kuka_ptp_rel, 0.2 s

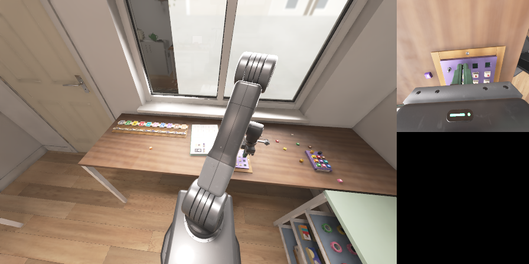R joints 24 50 98 0 33 67, 444 -241 36, 0 0 -100, -100 1 0, 3. Torso joints 433. Base. Camera -89 7 738, 71 7 -70, 10 -100 0

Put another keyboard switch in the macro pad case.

PTP_REL {A1 -0.01, A2 -0.54, A3 0.00, A4 -0.06, A5 0.61, A6 0.06}
GRIP(0.0)
